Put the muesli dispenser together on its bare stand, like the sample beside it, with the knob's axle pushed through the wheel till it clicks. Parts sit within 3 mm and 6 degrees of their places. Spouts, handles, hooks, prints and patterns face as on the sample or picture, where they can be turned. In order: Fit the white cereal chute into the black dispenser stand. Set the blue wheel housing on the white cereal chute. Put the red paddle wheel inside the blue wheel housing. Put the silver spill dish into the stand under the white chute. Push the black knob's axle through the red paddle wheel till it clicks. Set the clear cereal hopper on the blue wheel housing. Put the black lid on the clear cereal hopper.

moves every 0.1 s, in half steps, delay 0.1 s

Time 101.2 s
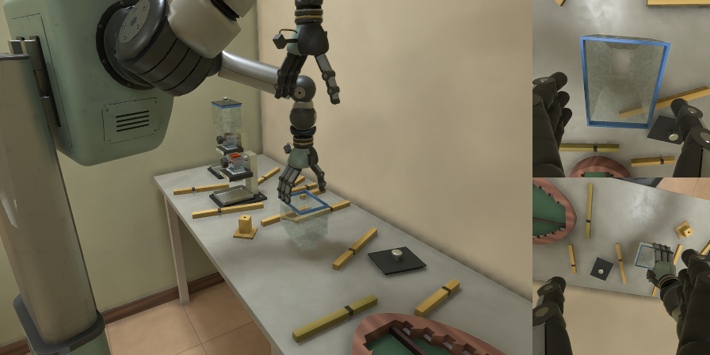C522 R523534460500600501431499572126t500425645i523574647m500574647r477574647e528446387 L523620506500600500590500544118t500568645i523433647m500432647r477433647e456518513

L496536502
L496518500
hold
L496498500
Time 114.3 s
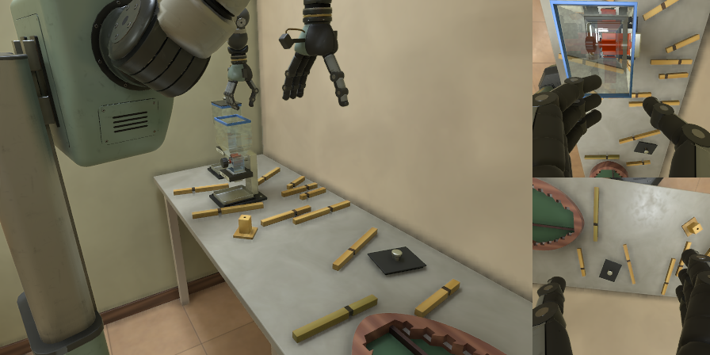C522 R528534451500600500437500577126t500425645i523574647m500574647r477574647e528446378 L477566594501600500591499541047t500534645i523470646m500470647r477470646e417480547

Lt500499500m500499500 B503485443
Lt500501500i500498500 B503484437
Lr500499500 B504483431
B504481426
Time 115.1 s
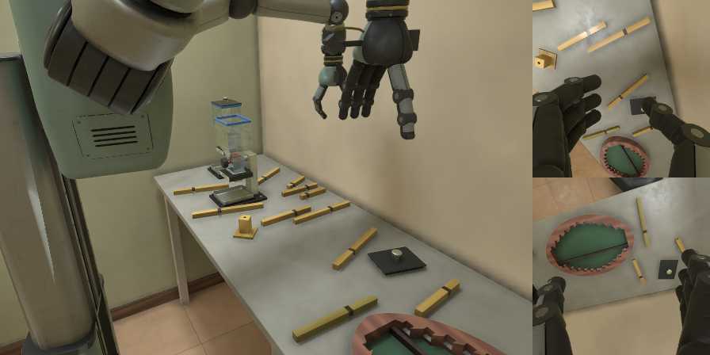C522 R545534390500600500473500596126t500425645i523574647m500574647r477574647e517446325 L556566541501600499600499501045t500533645i523469646m500469647r477469646e479480524

B504479418
B504480421
B504481425
B504481428
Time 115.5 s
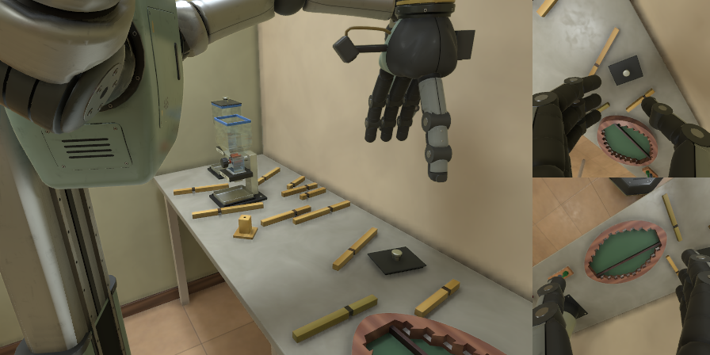C522 R542534352500600501497499600126t500425645i523574647m500574647r477574647e499446296 L589566497500600499597499477045t500533645i523469646m500469647r477469646e511480498

B504482432
B503485440
B503487446
B502488455
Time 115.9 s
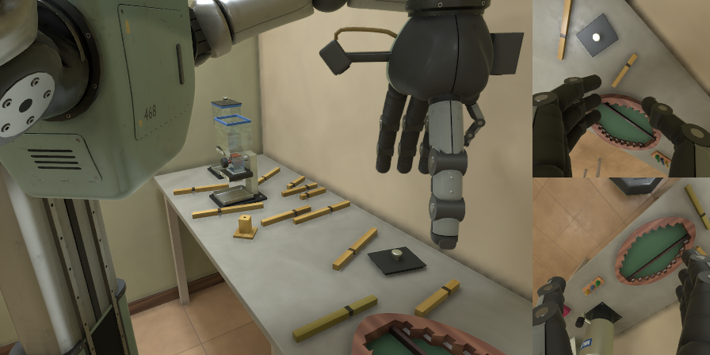C522 R534535323501600501517499599126t500425645i523574647m500574647r477574647e480446276 L608566455500600499591500459045t500533645i523469646m500469647r477469646e532480471

B502490462
B502493472
B502495480
B501497490
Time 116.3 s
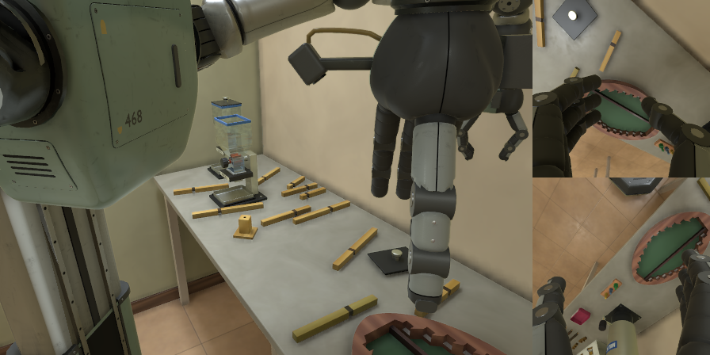C522 R526534309501600500527499596126t500425645i523574647m500574647r477574647e467446266 L614566433500600499586499450045t500533645i523469646m500469647r477469646e542480454

hold
hold
hold
hold
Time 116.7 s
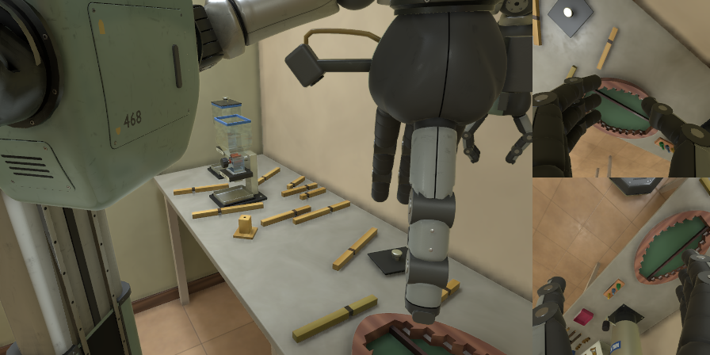C522 R526534308501600500528500596126t500425645i523574647m500574647r477574647e465446265 L615566431500600499586499449045t500533645i523469646m500469647r477469646e543480451

hold
hold
hold
hold
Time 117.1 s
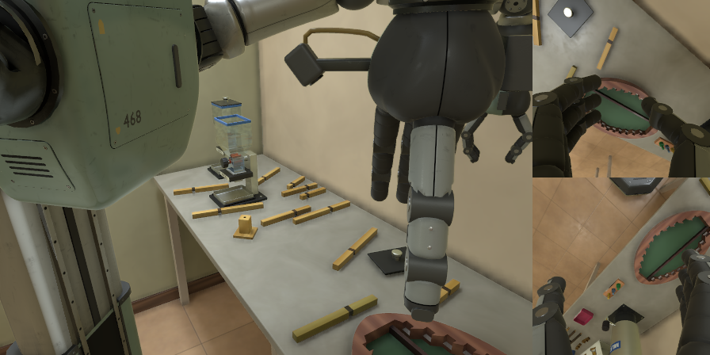C522 R526534308501600500528500596126t500425645i523574647m500574647r477574647e465446265 L615566431500600499586499449045t500533645i523469646m500469647r477469646e543480451

hold
L492512510498496500500
L486528522498490500500
L479548536496486500500
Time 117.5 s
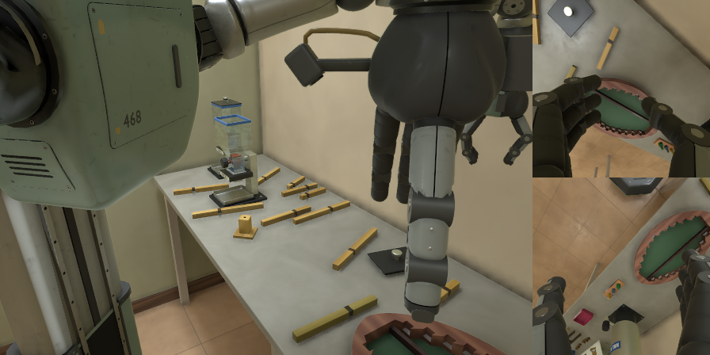C522 R526534308501600500528500596126t500425645i523574647m500574647r477574647e465446265 L614568432500600498587499451045t500533645i523469646m500469647r477469646e543481453

L475562544494482498500
L473572549494478498500
L471578555492476500500
L471576553492476500500
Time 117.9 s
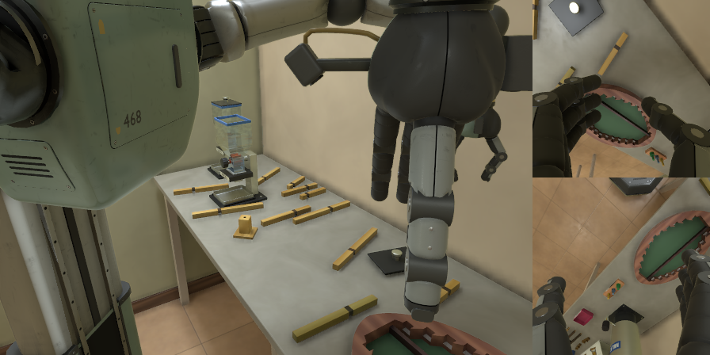C522 R526534308501600500528500596126t500425645i523574647m500574647r477574647e465446265 L610582442502600495593497464045t500533645i523469646m500469647r477469646e540487466

L471580553492476500500
L473576549492476500500
L471578553494476502500
L471578551492476502500
